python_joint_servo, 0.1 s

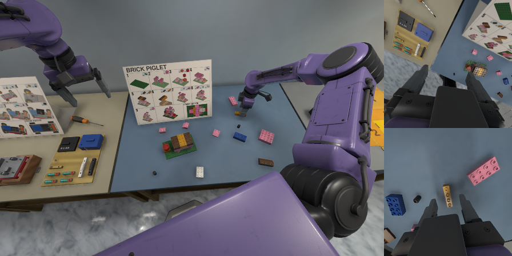R joints 121 50 11 81 -37 -52 -43, 498 -490 46, 0 0 -100, 83 -56 0, 56. L joints 148 -3 14 79 18 -82 38, 560 145 339, 0 0 -100, 0 -100 0, 94. Torso joints 772. Base. Camera 114 -27 694, 50 -21 -84, -38 -92 0
right.servo_j([2.104, 0.876, 0.190, 1.406, -0.641, -0.909, -0.749])
right.gripper.move(0.056)
left.servo_j([2.587, -0.048, 0.237, 1.381, 0.321, -1.435, 0.670])
left.gripper.move(0.094)
torso.move(0.772)
base.move(0.000, 0.000, 0.000)

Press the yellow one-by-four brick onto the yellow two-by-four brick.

right.servo_j([2.056, 0.865, 0.210, 1.381, -0.636, -0.890, -0.760])
right.gripper.move(0.034)
